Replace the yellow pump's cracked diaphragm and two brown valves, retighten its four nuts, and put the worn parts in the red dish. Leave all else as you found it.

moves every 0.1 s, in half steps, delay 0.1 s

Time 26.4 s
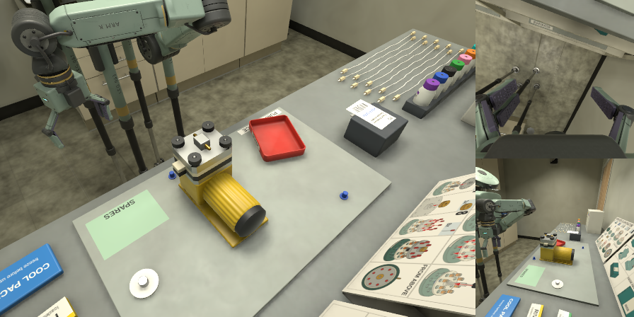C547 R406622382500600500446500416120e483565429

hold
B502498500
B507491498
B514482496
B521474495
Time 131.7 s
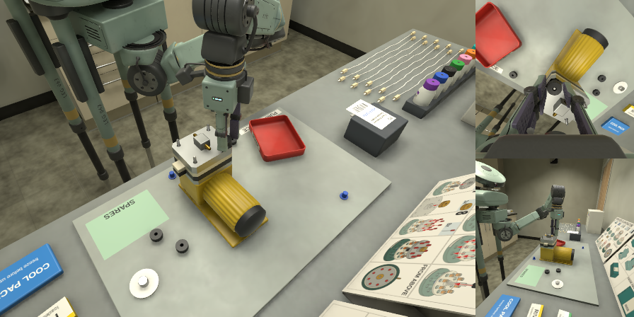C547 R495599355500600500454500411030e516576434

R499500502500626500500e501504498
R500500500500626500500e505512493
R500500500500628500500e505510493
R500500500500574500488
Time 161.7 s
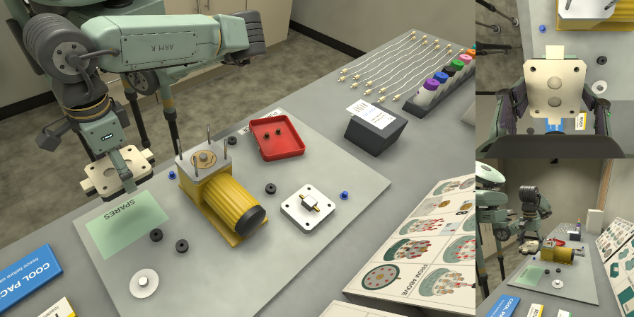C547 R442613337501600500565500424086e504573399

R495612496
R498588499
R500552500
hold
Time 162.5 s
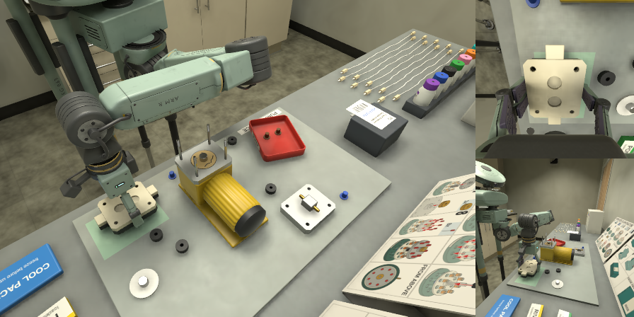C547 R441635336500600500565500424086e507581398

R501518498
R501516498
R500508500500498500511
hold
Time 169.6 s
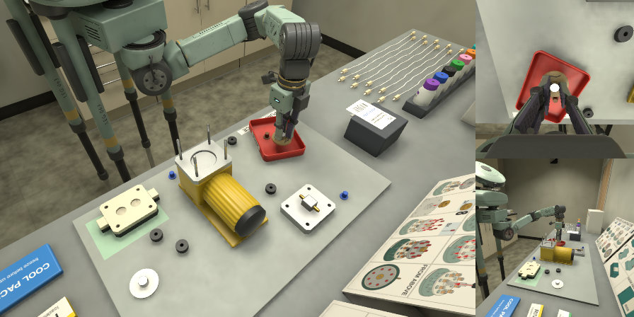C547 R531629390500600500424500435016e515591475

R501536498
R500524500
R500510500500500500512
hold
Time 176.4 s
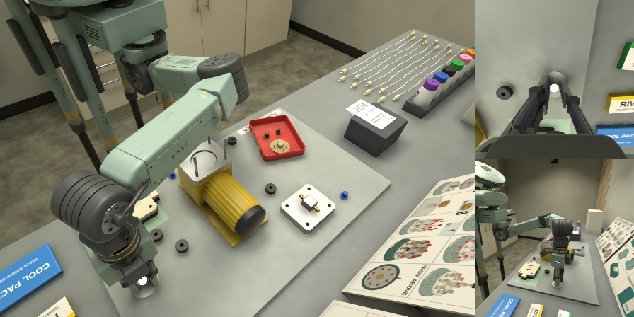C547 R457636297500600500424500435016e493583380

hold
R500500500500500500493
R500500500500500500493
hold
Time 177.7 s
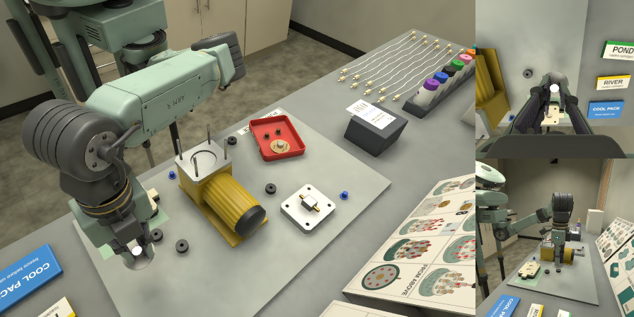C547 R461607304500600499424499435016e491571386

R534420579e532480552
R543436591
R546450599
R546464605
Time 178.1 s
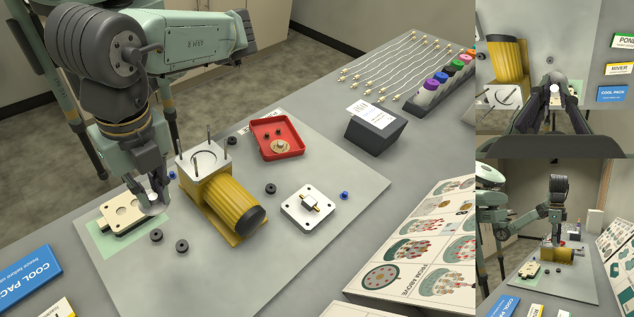C547 R469593322500600499424500435016e499566400

R547474607
R548480610
R548484610
R542496593e529508588
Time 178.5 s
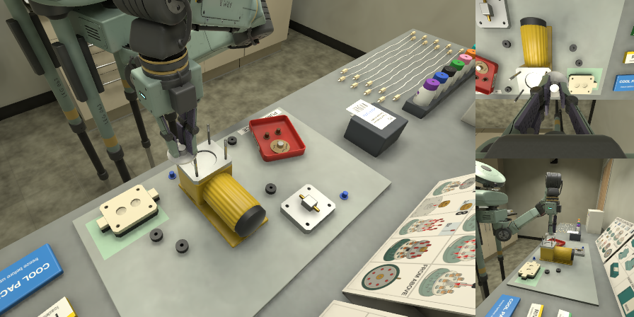C547 R478588344500600499424500435016e508566420

R532510574
R518530543
R509546516
R504558501
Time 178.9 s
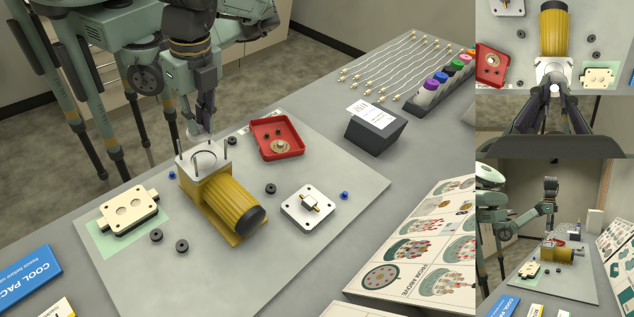C547 R482593354500600500424500435016e513569431

R500562500
R500560500
R500554500
R500536500
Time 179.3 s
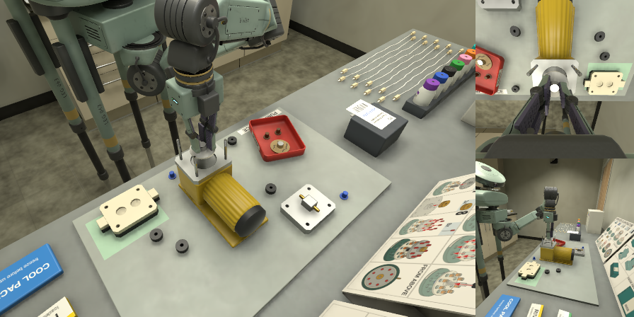C547 R483605354500600500424500435016e516575432

R500516500
hold
hold
hold
R500506500
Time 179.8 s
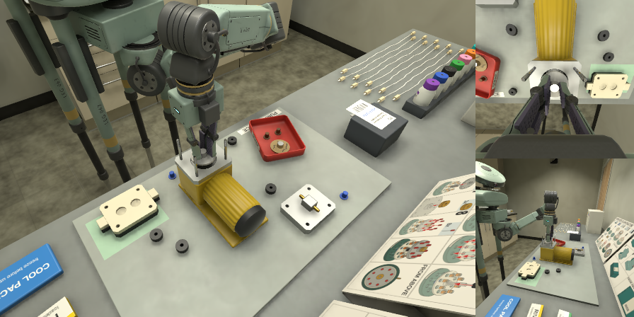C547 R483607354500600500424500435016e517577432

R500512500
R500514500
R500512500
R500508500
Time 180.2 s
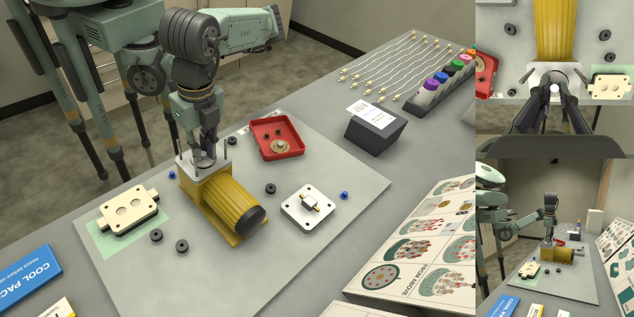C547 R482610354500600500424500435016e517578432

R500506500500500500512
hold
hold
hold
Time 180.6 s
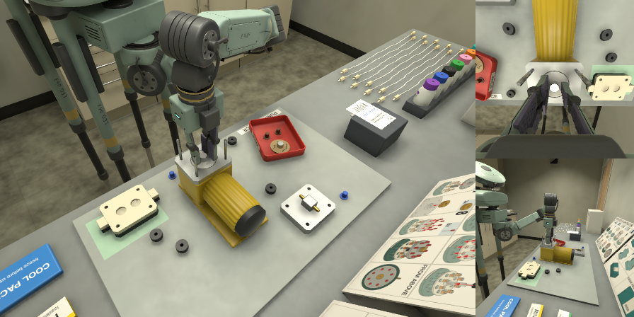C547 R482611354500600500424500435028e517578432

hold
hold
R500476500
R500450500
R500434500
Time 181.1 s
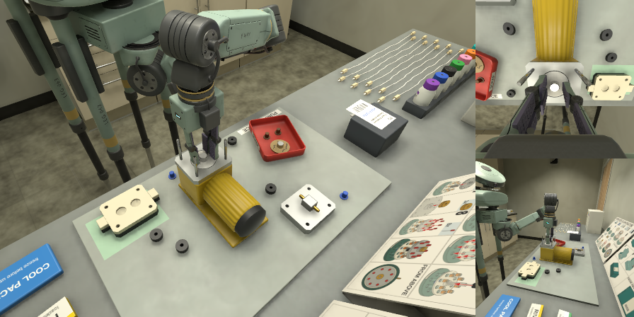C547 R483608354500600500424500435028e516576432

R499434502e482466496
R500436500500498500500e480464497
R494442498500492500540
R473458488500470500540
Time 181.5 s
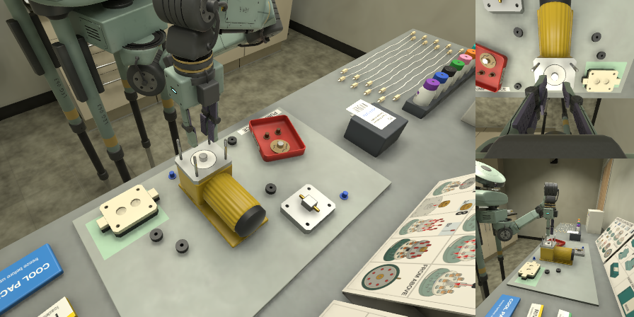C547 R483594355500600500425500434028e512569431

R447478476500444500540e472464472
R419498465500418500540e468464460
R405512458500402500540e470474444
R399528456500394500540e473488434
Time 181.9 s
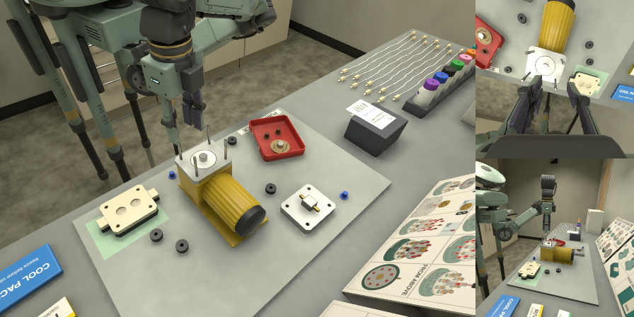C547 R470591349500600500460500408053e506562423

R399544456500390500540e477500430
R403566457498384499533e478506434
R416586462498382499500e482508444
R436604472497408501500e502540443
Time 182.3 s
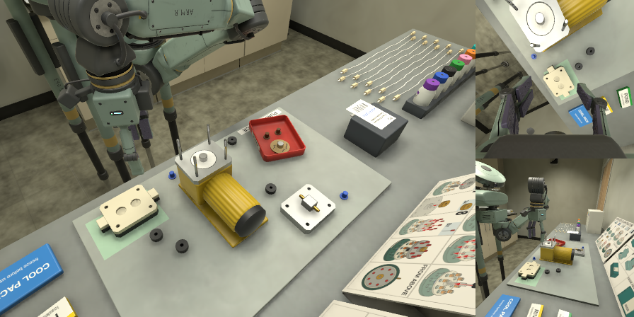C547 R450601340501600500536500407089e501562409

R452618480499448502500e525590428
R469618486499482502500e535620430
R484604492e528598455
R494570498e517554483
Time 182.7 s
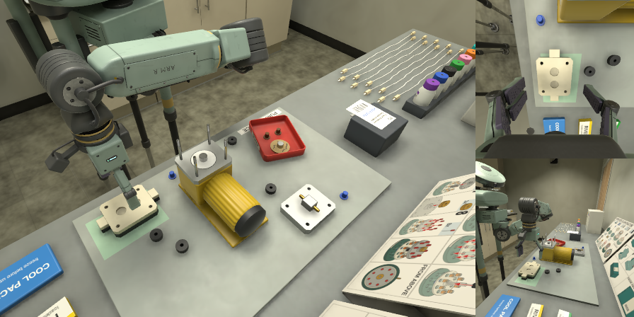C547 R442624336500600500565500424100e506580397

R499534502
R500508500
hold
R500500500
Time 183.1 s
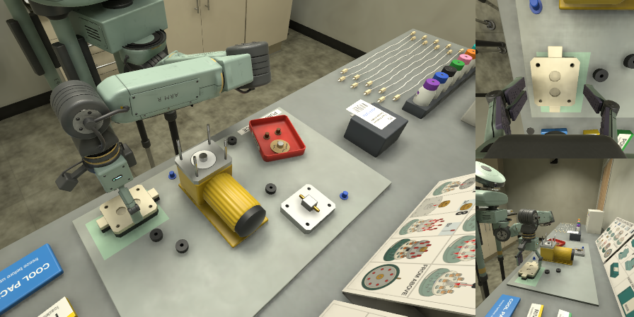C547 R441630336500600500565500424100e507583396

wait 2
R500502500
R500516500
R500532500
R500538500
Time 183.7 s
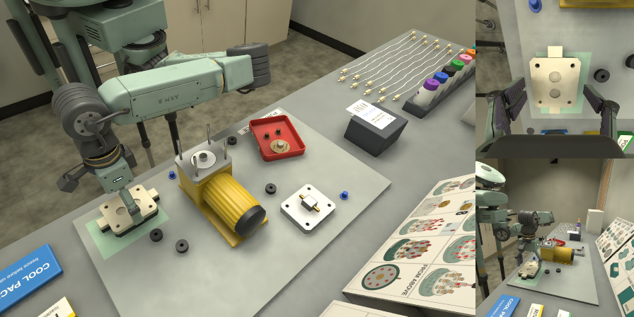C547 R441633336500600500565500424100e507584396

R500532500500500500478
R500518500
R500508500
R500502500
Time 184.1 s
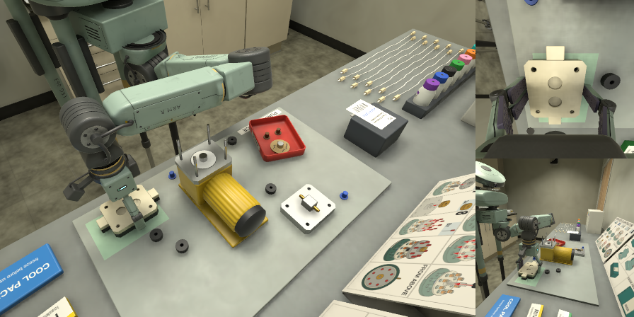C547 R441638336500600500565500424087e508586396

hold
hold
R500472500
R502438501
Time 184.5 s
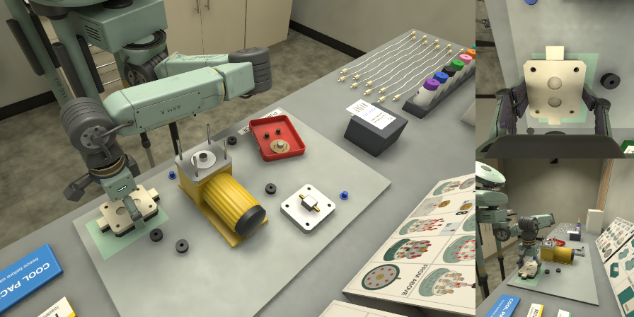C547 R441637336500600500565500424086e508586396

R504404501
R507390505
R512382507
R518384509
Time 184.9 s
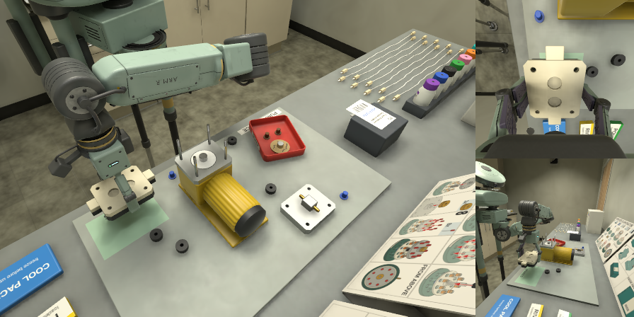C547 R443615337500600500565500424086e505576399

R527388512
R540390517
R559412524
R573432532
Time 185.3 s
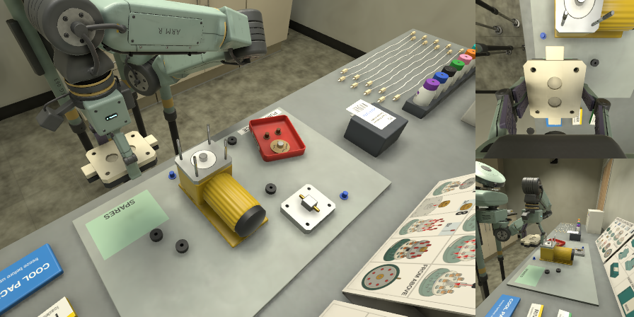C547 R451594341500600500565500424086e504569404

R590462538
R599488544
R606508546e541520578
R599518544e534518579
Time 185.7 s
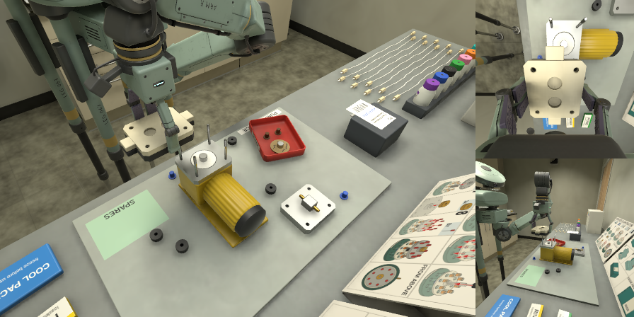C547 R470589349500600500565500424086e511571418

R579528534e527520564
R555532525
R527524512
R509510504
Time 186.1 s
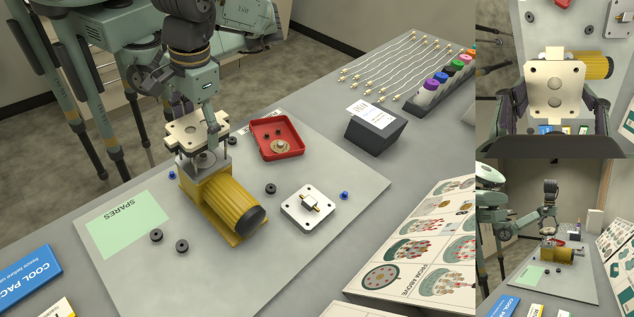C547 R483595355500600500565500424086e516576428

R500502500
hold
R498500499
hold
hold
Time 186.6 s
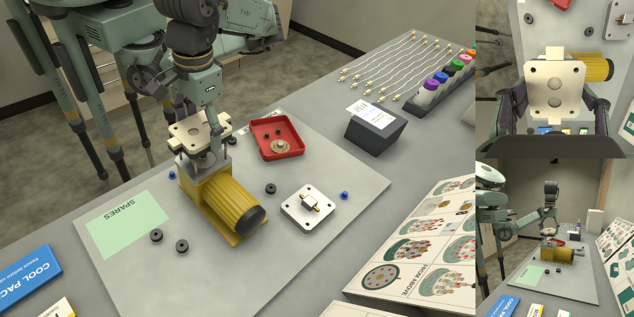C547 R483596355500600500565500424086e516576428

hold
R500500500
R502502501e498492510
R502506501e496486516
R500508500e495484519
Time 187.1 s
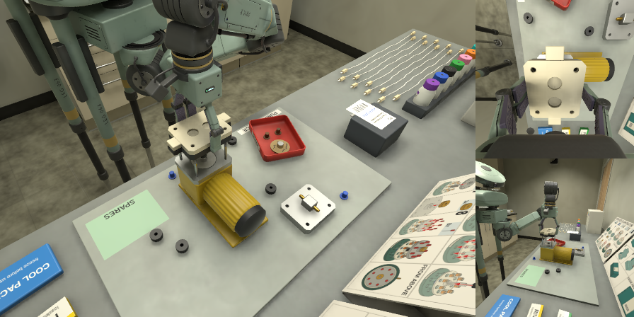C547 R483596355500600500565500424086e515575429

R500508500e497490514
R500508500e499496508
R500508500
R500510500
